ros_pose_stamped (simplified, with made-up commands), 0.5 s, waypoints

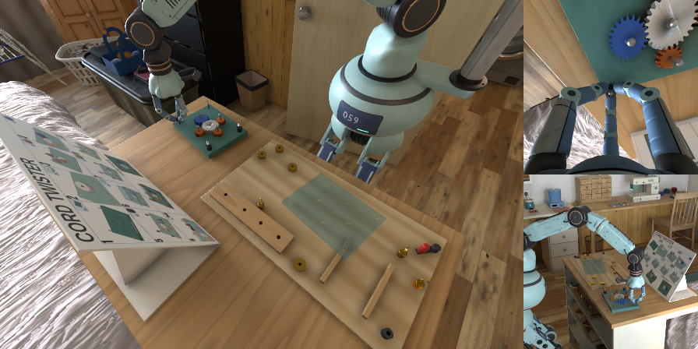R 449 -430 849, 0 0 -100, 83 56 0, 10, tips 0 -13 146, 11 7 146, -11 7 146. Base. Camera 741 173 1306, -47 -42 -78, -64 76 -2
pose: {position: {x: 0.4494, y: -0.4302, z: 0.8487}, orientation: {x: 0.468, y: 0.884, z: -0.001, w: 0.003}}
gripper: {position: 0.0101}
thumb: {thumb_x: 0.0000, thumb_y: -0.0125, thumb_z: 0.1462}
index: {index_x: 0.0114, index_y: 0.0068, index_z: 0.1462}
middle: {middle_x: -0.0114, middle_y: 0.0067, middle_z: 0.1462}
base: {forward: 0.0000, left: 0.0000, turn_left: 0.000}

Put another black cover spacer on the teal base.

pose: {position: {x: 0.4493, y: -0.4302, z: 0.8360}, orientation: {x: 0.468, y: 0.884, z: -0.001, w: 0.003}}
gripper: {position: 0.0000}
thumb: {thumb_x: -0.0010, thumb_y: -0.0025, thumb_z: 0.1412}
index: {index_x: 0.0004, index_y: -0.0002, index_z: 0.1391}
middle: {middle_x: 0.0015, middle_y: -0.0022, middle_z: 0.1382}
